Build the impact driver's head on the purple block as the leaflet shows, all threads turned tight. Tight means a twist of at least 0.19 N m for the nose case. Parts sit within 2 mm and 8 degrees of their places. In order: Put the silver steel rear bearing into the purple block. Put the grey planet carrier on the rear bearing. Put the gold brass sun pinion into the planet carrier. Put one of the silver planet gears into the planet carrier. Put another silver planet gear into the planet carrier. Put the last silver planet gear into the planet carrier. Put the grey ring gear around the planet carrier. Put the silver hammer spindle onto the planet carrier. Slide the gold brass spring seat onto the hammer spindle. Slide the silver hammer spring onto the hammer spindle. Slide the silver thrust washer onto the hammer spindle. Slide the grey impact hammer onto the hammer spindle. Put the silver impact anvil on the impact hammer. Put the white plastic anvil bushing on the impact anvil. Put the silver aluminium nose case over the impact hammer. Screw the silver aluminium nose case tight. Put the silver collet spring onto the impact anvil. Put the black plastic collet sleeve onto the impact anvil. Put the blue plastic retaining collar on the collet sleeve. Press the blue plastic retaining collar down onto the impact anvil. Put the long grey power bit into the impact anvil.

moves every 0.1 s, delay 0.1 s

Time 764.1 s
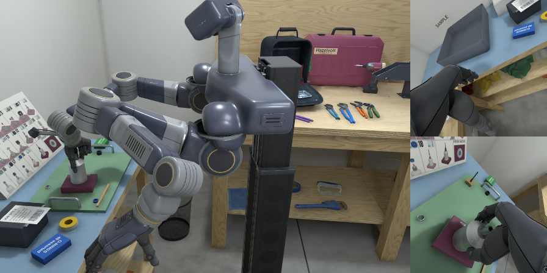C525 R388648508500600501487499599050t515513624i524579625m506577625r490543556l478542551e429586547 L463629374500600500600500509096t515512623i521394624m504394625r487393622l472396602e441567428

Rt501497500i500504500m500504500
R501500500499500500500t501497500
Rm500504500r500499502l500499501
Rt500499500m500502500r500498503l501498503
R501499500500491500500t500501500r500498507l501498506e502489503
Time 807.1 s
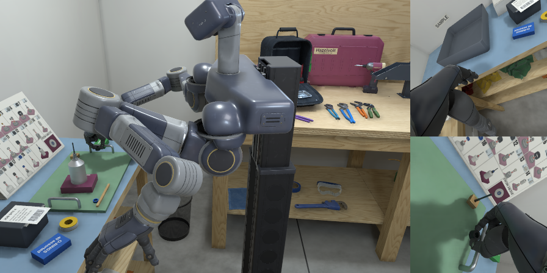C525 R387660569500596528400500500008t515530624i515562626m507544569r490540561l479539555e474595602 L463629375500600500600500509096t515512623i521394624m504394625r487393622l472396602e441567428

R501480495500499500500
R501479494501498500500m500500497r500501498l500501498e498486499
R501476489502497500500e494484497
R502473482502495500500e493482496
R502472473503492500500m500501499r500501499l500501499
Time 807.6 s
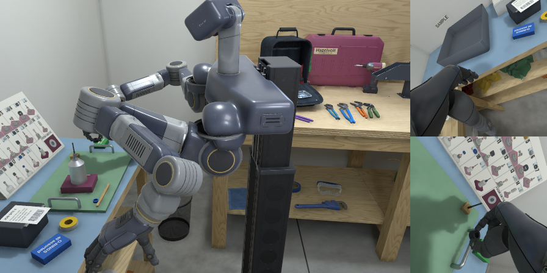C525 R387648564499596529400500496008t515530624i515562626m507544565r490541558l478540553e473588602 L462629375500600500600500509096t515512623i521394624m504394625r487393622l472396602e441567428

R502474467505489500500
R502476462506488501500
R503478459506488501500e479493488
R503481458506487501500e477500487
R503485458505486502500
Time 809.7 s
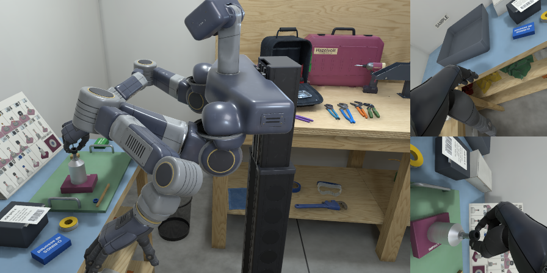C525 R389632505464583543424501436008t515531624i515562626m507545564r490542557l478541552e443582577 L463629374500600500600500509096t515512623i521394624m504394625r487393622l472396602e441567428

R500502502500500499500
R500501501
R501501501
R501501501
hold
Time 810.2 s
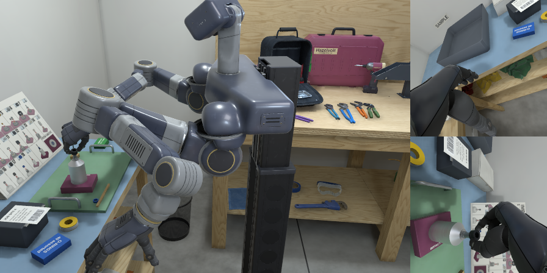C525 R389633506465583543424502436008t515531624i515562626m507545564r490542557l478541552e443582578 L463629374500600500600500509096t515512623i521394624m504394625r487393622l472396602e441567428

R500501501
R500501502500500499500
R500500502496500496500
R499499502491501493500
R499498503490500492500
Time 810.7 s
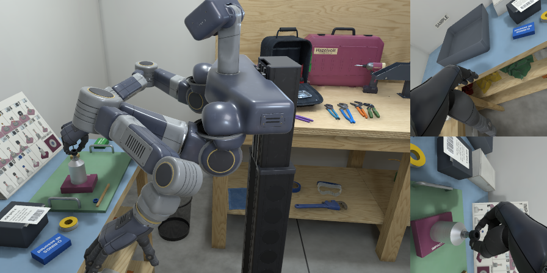C525 R388634507469587540423502436008t515531624i515562626m507545564r490542557l478541552e444583579 L463629374500600500600500509096t515512623i521394624m504394625r487393622l472396602e441567428

R499498503490500492500
R499499503489500491500
R499499503490500492500e507507508
R500499501494500496500
R501499500498500499500
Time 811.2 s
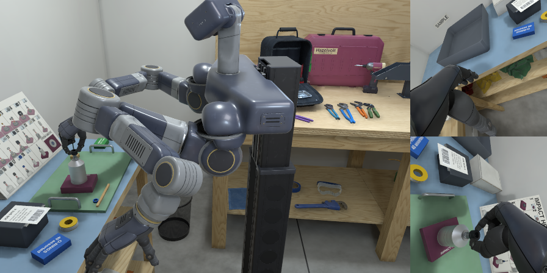C525 R388634508484596523424502435008t515531624i515562626m507545564r490542557l478541552e448588584 L463629374500600500600500509096t515512623i521394624m504394625r487393622l472396602e441567428

hold
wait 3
R501500500
R501501501
hold
hold
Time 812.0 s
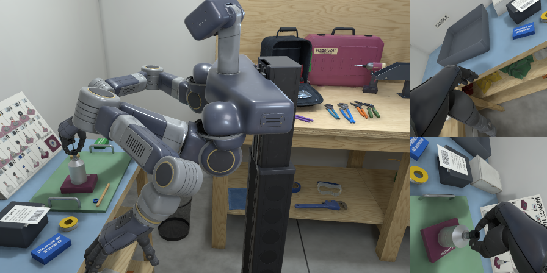C525 R388634508484596522424502435008t515531624i515562626m507545564r490542557l478541552e448589585 L463629374500600500600500509096t515512623i521394624m504394625r487393622l472396602e441567428

hold
R501502499
R501505499
R502507500
R502507500
R501506500
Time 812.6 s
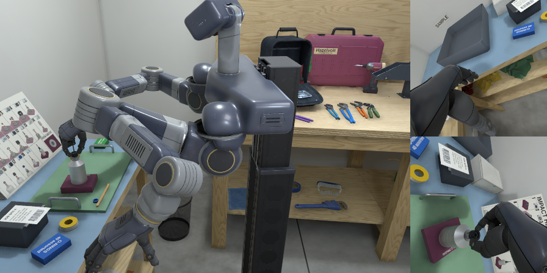C525 R388636507484596522424502435008t515531624i515562626m507545564r490542557l478541552e448590585 L463629374500600500600500509096t515512623i521394624m504394625r487393622l472396602e441567428

R501504499
hold
hold
hold
hold
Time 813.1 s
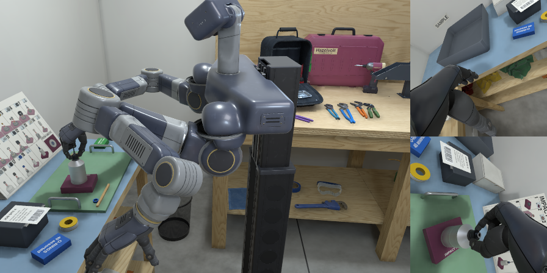C525 R388638507484596522424502435008t515531624i515562626m507545564r490542557l478541552e448591585 L463629374500600500600500509096t515512623i521394624m504394625r487393622l472396602e441567428

hold
Rt501506499i501494499r500501500
Rt500502500i500498500r500501500
Rt500499500i500501500r500499500
Rt500498500i500502500r500499500
Rt500497500i500503500
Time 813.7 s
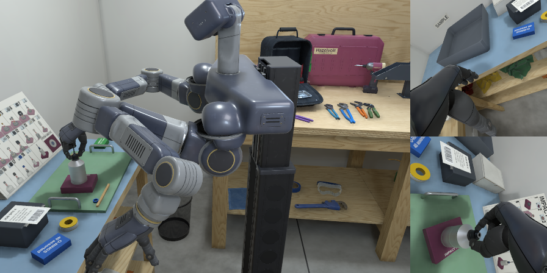C525 R388638507484596522424502435009t515530625i515563626m507545564r490542557l478541552e448591585 L463629374500600500600500509096t515512623i521394624m504394625r487393622l472396602e441567428

Rt500496500i500504500
Rt500496500i500505500m500501503r500500502l500500502
Rm500501504r499501504l500499503
Rm499500506r500499506
Rm499500505r500500504l501497504
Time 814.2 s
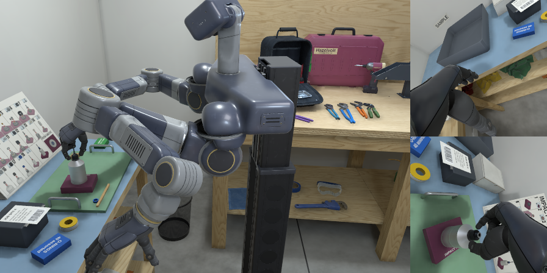C525 R388638507484596522424502435017t515525625i515569626m507545566r490541559l478541553e448591585 L463629374500600500600500509096t515512623i521394624m504394625r487393622l472396602e441567428

Rm500499503l501498503
R501498500m500500502r500500502l501499503
R501495500m500500502
R501492500r500500502l500500502
R501490500m500500502r500500502
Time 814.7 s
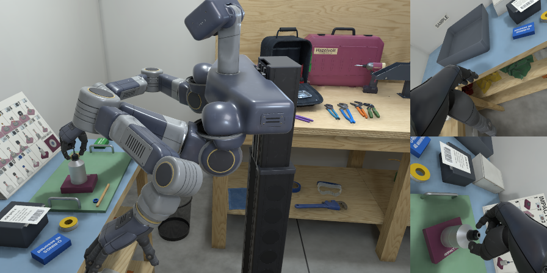C525 R388637507484596522424502435018t515524625i515570626m506545571r490541564l479539558e448591585 L463629374500600500600500509096t515512623i521394624m504394625r487393622l472396602e441567428

R501493500l500500501
Rm500499501
Rm500499501
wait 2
Rt500496501i499505501
Rt500485502i499516501
Rt500473500i500528499
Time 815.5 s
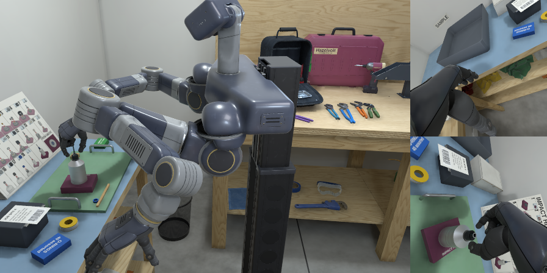C525 R388635507484596522424502435019t515524625i515571626m506544574r490541566l479539559e448590585 L463629374500600500600500509096t515512623i521394624m504394625r487393622l472396602e441567428

Rt500469498i500529497
Rt500477497i501520497
hold
Rt500496499
hold
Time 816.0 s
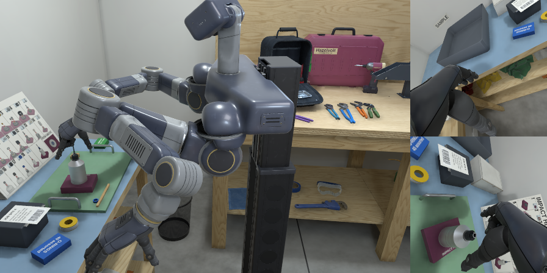C525 R388635507484596522424502435070t515489624i515604624m506544574r490541566l479539559e448590585 L463629374500600500600500509096t515512623i521394624m504394625r487393622l472396602e441567428

Rt500504501i500496501
R503496498500498500500t500512501i500488501
R505493496499495499500t500513501i500488501
R509495492498491499500t500512500i500492499
R512499488497487498500t500507500i499492490e502505502
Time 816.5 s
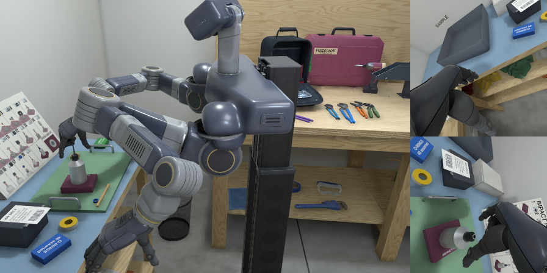C525 R389633506484597520427502431054t515499624i516591626m506544574r490541566l479539559e448589585 L463629374500600500600500509096t515512623i521394624m504394625r487393622l472396602e441567428

R514504486497483498500i500489485e501508502
R516508484497482497500t500500497i501489483e500514500
R517512483496481497500t500505494i501490490e500518499
R516514482496480496500t501511486i501490496
R516518482497480496500t501511484i501493500
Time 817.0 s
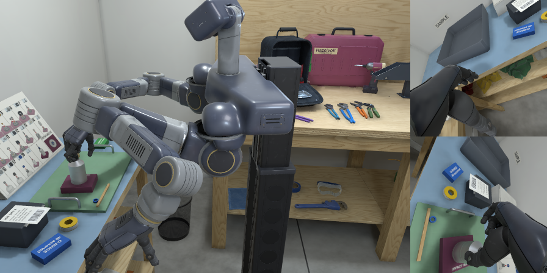C525 R397638497484598509454500411037t516507622i516575608m506544574r490541566l479539559e449595586 L462629374500600500600500509096t515512623i521394624m504394625r487393622l472396602e441567428

R517522482498480496500t501509487i501495500
R516524483498481496500t500508494i500497500
R515526484498482496500t500510498e496520491
R513528486499485497500t500502499i500498499r500499499e496518490
R510528489499489498500i500499500r500499500e497518490
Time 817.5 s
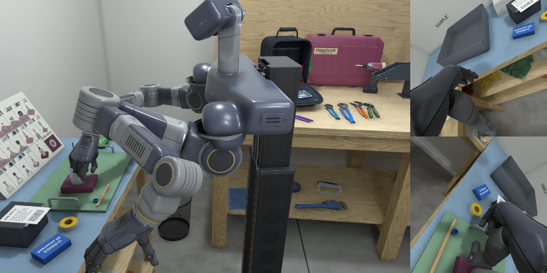C525 R406651487490600500489499401017t516523607i517568608m506544574r490541566l479539559e447607582 L463629374500600500600500509096t515512623i521394624m504394625r487393622l472396602e441566428

R507526493499492498500t501502500e499516493
R504522496500495499500
R503517498500498500500
R502513499500499500500t500502499i501497499r500501499
R501507500t500501500i500500499r500501500
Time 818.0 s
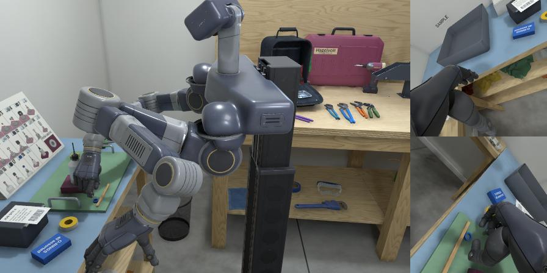C525 R409664484493600499500499400015t517526606i517567608m506544574r490540566l479539559e447615578 L463629374500600500600500509096t515512623i521394624m504394625r487393622l472396602e441567428

Ri500501500
hold
hold
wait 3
R500498500
hold
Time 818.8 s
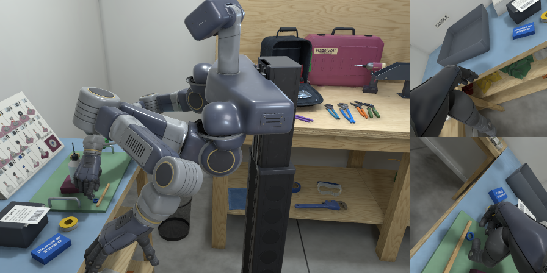C525 R409665484493600499500499400014t517527607i517568608m506544574r490541566l479539559e447616578 L463629374500600500600500509096t515512623i521394624m504394625r487393622l472396602e441567428

hold
hold
R502505501
R502510501
R501512501499500500500
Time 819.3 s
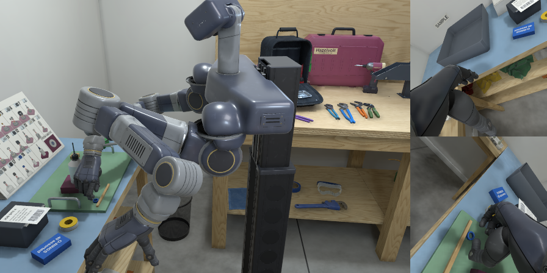C525 R409666484493600499500499400014t517527607i517568608m506544574r490541566l479539559e447616578 L463629374500600500600500509096t515512623i521394624m504394625r487393622l472396602e441567428

R501513500
R502512500
R501510500
R501506501
R501503500
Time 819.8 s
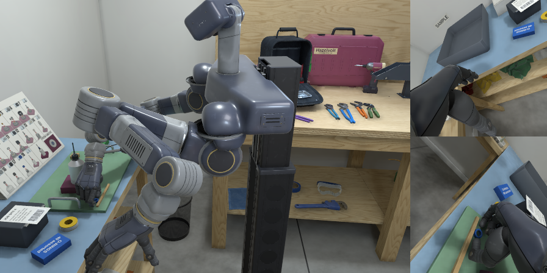C525 R409673484493600498500498400014t517527607i517568608m506544574r490541566l479539559e449621577 L463629374500600500600500509096t515512623i521394624m504394625r487393622l472396602e441567428

R501502500
hold
hold
Rt500505500i500495500
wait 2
Ri500496500
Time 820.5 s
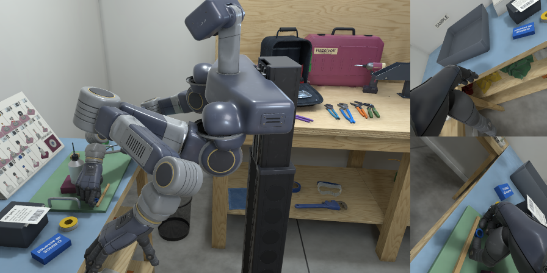C525 R409673484493600498500498400010t517529606i518565607m506544574r490541566l479539559e449621577 L463629374500600500600500509096t515512623i521394624m504394625r487393622l472396602e441567428

Ri500496501
Rt500501501i500498501
Rt500499500i500499500r500500499
Rt501501499i501498499m500500497r500500497l500501498
Rl501500497
R501501501t501504499i501496499m500500497r500500497l501501497
R501500501t500503499m500500497r500500497l501501497
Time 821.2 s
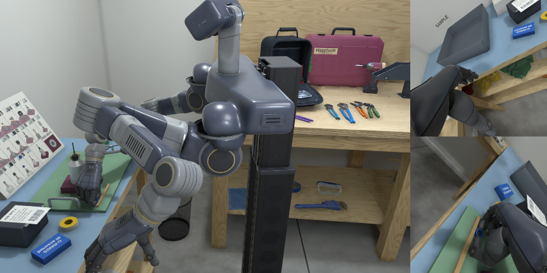C525 R409673484493600498500498400007t518531606i518562607m506544572r490541564l479539558e449621577 L463629374500600500600500509096t515512623i521394624m504394625r487393622l472396602e441567428

R501499501m500500497l500500498
R501497501t500503499i500496499m500500497r499500497l500500498e498495500
R501493500
R501488500m500500497r500501497l500501498
R501483500
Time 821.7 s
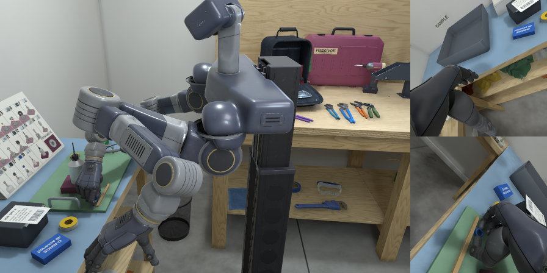C525 R409672484493600498500498400006t518532606i518561608m506544568r490541560l479540554e449620578 L462629374500600500600500509096t515512623i521394624m504394625r487393622l472396602e441566428

R500476501
R499470504500500501500
R495466508500500503500m500501499r499501499l500501499e497481506
R491463512500500505500e498479507
R488462516500500506500e501481508
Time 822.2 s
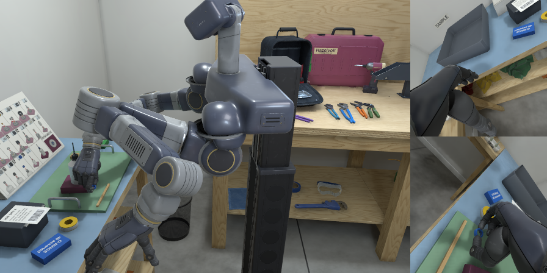C525 R407658486491600498500498400006t518532606i518561608m506544565r490542558l479541553e448613580 L463629374500600500600500509096t515512623i521394624m504394625r487393622l472396602e441567428

R484464520500500508500e504485509
R482467523500500509500e506487510
R480471525500500509500e507489510
R480476525500500509500e507493508
R481482524500500509500e508496508
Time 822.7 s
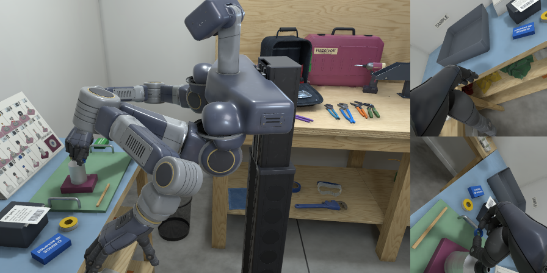C525 R397639497476597498501498400006t518532606i518561608m506545565r490542557l478541552e450604586 L463629374500600500600500509096t515512623i521394624m504394625r487393622l472396602e441567428

R484490521501500509500
R487498516501500507500
R492504510500500504500
R497507504
R500506501
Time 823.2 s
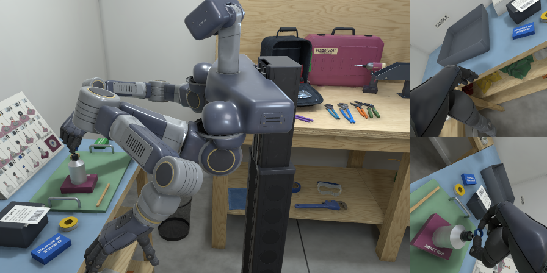C525 R388634507463593498501498400006t518532606i518561608m506545565r490542557l478541552e454605589 L463629374500600500600500509096t515512623i521394624m504394625r487393622l472396602e441566428

hold
hold
R502500499
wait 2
R501501500500500499500
R501502500501500497500
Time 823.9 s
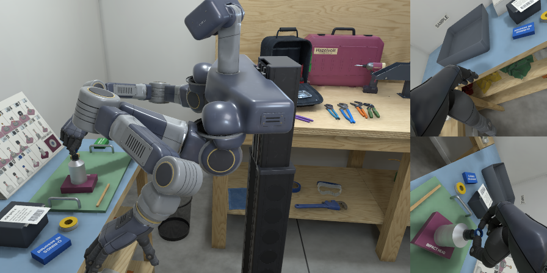C525 R387636508463593498501498400006t518532606i518561608m506545565r490542557l478541552e455606589 L463629374500600500600500509096t515512623i521394624m504394625r487393622l472396602e441566428

R501502499501500497500
R501501499501500498500
R501501500
hold
R500501500
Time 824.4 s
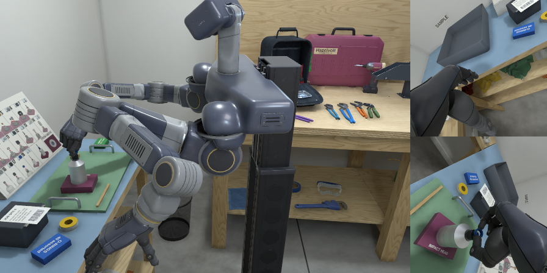C525 R387638507466594499501499400006t518532606i518561608m506545565r490542557l478541552e453606588 L463629374500600500600500509096t515512623i521394624m504394625r487393622l472396602e441566428

hold
R500501500
R500500500500501497500
R499500500500501491500
R499500500500500488500
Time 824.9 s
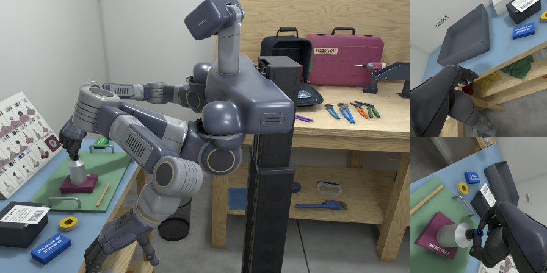C525 R387638508468595499500499400006t518532606i518561608m506545565r490542557l478541552e453606587 L463629374500600500600500509096t515512623i521394624m504394625r487393622l472396602e441566428

R500500500499499487500t499502499i501495497
R500500499499500486500e487494488
R500500499500500487500
R501500500500500490500
hold
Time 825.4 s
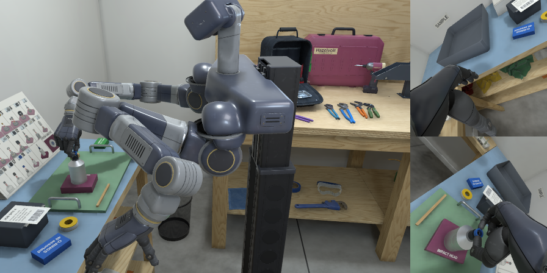C525 R387639507493600499501499400006t517532606i518561608m506545565r490542557l478541552e446603581 L463629374500600500600500509096t515512623i521394624m504394625r487393622l472396602e441566428

hold
hold
hold
hold
R501500500
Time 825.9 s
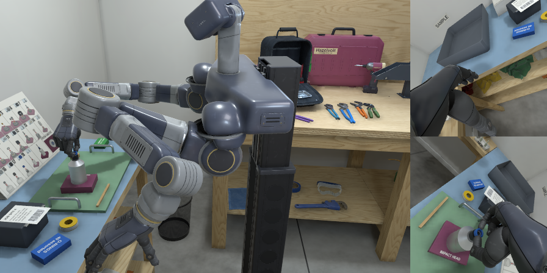C525 R387639507497600499500499400006t517532606i518561607m506545565r490542557l478541552e445603580 L463629374500600500600500509096t515512623i521394624m504394625r487393622l472396602e441566428

hold
R501500500
hold
hold
R501501500
R501502500
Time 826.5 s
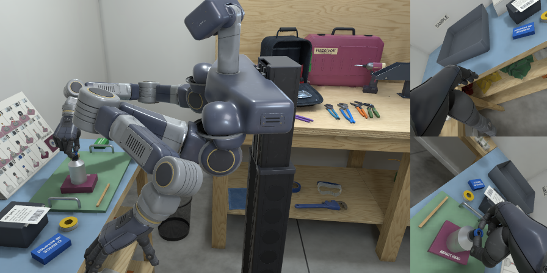C525 R387639507497600499500499400006t517532606i518561607m506545565r490542557l478541552e445603580 L463629374500600500600500509096t515512623i521394624m504394625r487393622l472396602e441566428

hold
R501500501
hold
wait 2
Rt500501500i501496499
Ri500499500
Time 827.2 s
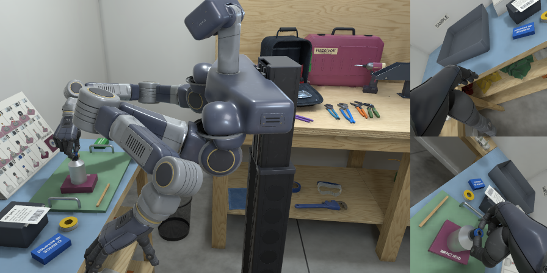C525 R387640508497600499500499400006t517532606i518561607m506545565r490542557l478541552e445603580 L463629374500600500600500509096t515512623i521394624m504394625r487393622l472396602e441566428

Rt500499500i500501500
Rt500498500i500502500
Rt500496501i500503500
Rt500497500
Ri499502500m500500502r500499501l500499501
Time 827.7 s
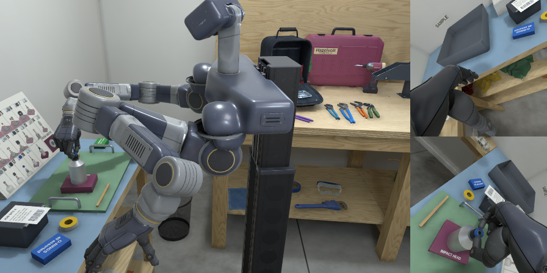C525 R387640508497600499500499400009t517530607i518563608m506545565r490542557l478541552e445603580 L463629374500600500600500509096t515512623i521394624m504394625r487393622l472396602e441566428

Rm500499505r500500502l501498503
Rm500500506r500498506
R501498499i500501500m500500506l501499506
R501497499m500500505r500500504
R501496500501500499500r500500502
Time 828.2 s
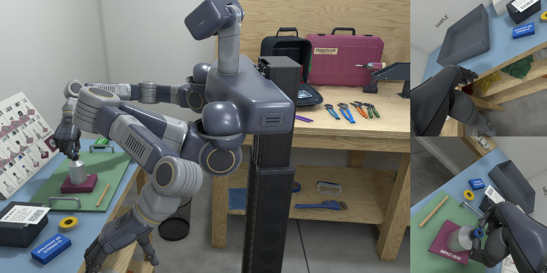C525 R387640508497600499500499400012t517528606i517565608m506544571r490540562l479539556e445603580 L463629374500600500600500509096t515512623i521394624m504394625r487393622l472396602e441566428

R501495500501500498500r500500502
R500495499501500498500l500500501
R500495500501500498500r500500502
hold
hold
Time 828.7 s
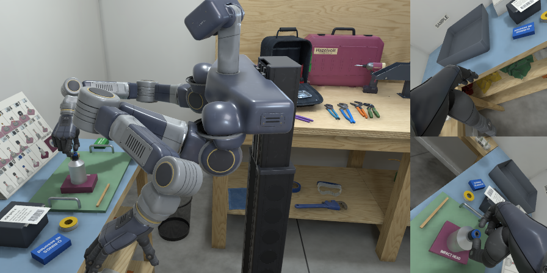C525 R387638508500600501500501400012t517528606i517566608m506544574r490540565l479539559e444601579 L463629374500600500600500509096t515512623i521394624m504394625r487393622l472396602e441566428

R501499500
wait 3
R501500500499500500500t500505500i500495500
hold
R501500500i501495500
Ri501495500
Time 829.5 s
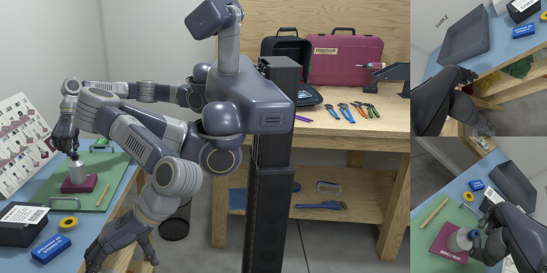C525 R387638508500600500500500400007t517531606i518563608m506544574r490540566l479539560e444602579 L463629374500600500600500509096t515512623i521394624m504394625r487393622l472396602e441566428

hold
R501500500t500501500
R501501500t501502500
R501503500t501499500
R501505500t501502498i501496498m500500499r500500499l500500499
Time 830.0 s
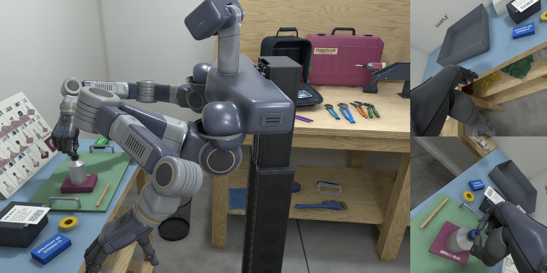C525 R387638508500600500500500400002t517534606i519558608m506544574r490540566l479539560e444602578 L463629374500600500600500509096t515512623i521394624m504394625r487393622l472396602e441566428

R500507501t501507496i501492496m500500497r500500497l501500497
R500510501t501511495i502489495e501503500
R500513501i501493497m500500497r500500497e501504500
R500514503t500504500i500498500m500500497r500500497l501500498e501505500
R500516503501499500500t500502501i499500502m500500497l501500498
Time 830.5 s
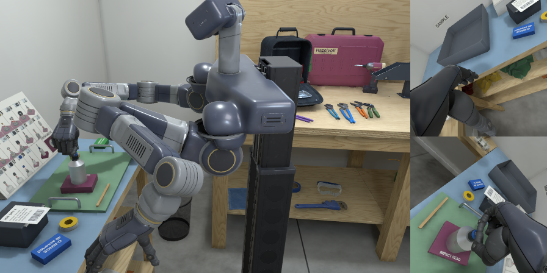C525 R387639507500600499500499400000t518540602i521551603m506544571r490540563l479539557e444602578 L463629374500600500600500509096t515512623i521394624m504394625r487393622l472396602e441566428

R500518503t500500502i499501503m500500497r500500497l500500498
R499519503t500499503m500500497r500500497l500500498
Ri499501504m500500497l500500498
Rm500500497r500501497l500501498
Rm500500497l500501498
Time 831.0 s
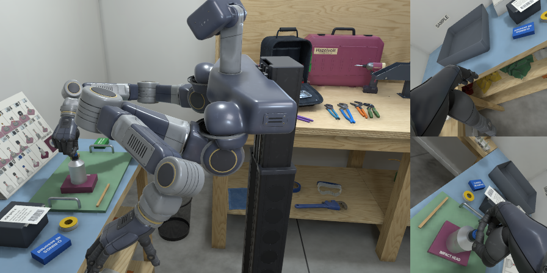C525 R387640507499600498501498400000t518540600i520552601m506544566r490540559l479539554e444603578 L463629374500600500600500509096t515512623i521394624m504394625r487393622l472396602e441567428

Rm500501498
Rr500501499l500501499
hold
R499516503
R500505503t500496504i498504505m500500502r500500501l500500501
R501494502t500492506i498511506m500500504r500499506l501498505
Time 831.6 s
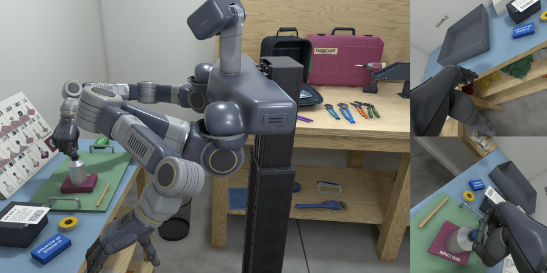C525 R387640507499600499501499400000t518540601i520552602m506545563r490542557l478541551e444603578 L463629374500600500600500509096t515512623i521394624m504394625r487393622l472396602e441567428

R501493501t500488505i498515505m500497508r500499505
R503495500t500489502i498513502m500499509l501499506
R504496500i499507501m500500507r500500502l500500504
Rr500500502
R501502499
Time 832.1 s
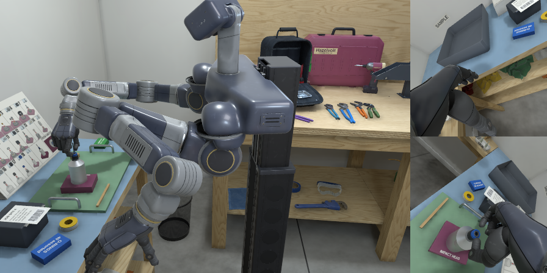C525 R387637508500600500501500400014t518527606i517568608m507544573r490541563l479539559e444602579 L463629374500600500600500509096t515512623i521394624m504394625r487393622l472396602e441566428

R500506500r500500502
R500506500r500500502
R501504500i500499500
hold
hold
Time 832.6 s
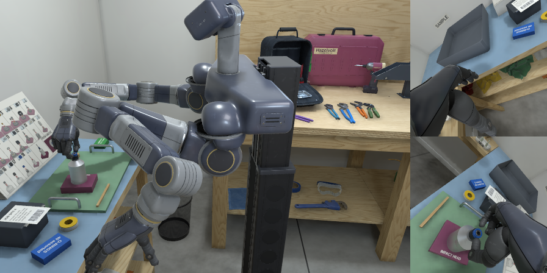C525 R387640507500600500501500400015t518526606i517568608m507544574r490541565l479539559e444603578 L462629374500600500600500509096t515512623i521394624m504394625r487393622l472396602e441566428

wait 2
Rt500505501i501495500
R502500501499500500500
Rt500504500i501495500
Rt500502500i500495500
Rt500502500i500495500
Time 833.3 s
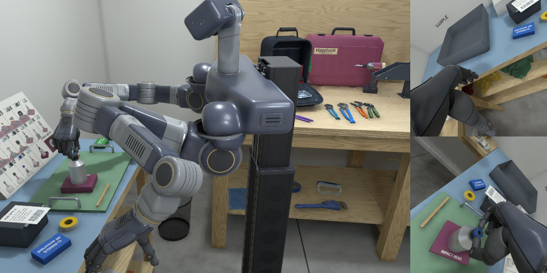C525 R387640508500600499501499400008t518530607i518563608m507544574r490541565l479539559e444603579 L463629374500600500600500509096t515512623i521394624m504394625r487393622l472396602e441566428

R501499499t500499499i500498499
R501498500t500502497i501497497m500500498r500500498l500500498
R501498500t500505496i501495496m500500497r500500497e499495500
R501497500m500500497l501500497
Rt501506498i501493497m500500497r500500497
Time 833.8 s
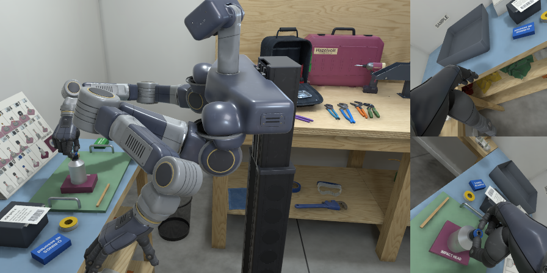C525 R387640508500600499501499400006t518531605i518560607m507544572r490541564l479539558e444602579 L463629374500600500600500509096t515512623i521394624m504394625r487393622l472396602e441567428

R501496500m500500497r500500497l501501498
Rm500500497l500500498
Rt500507497i501492497m500500497r500500497l500500498
hold
Rm500500497r499501497l500501498
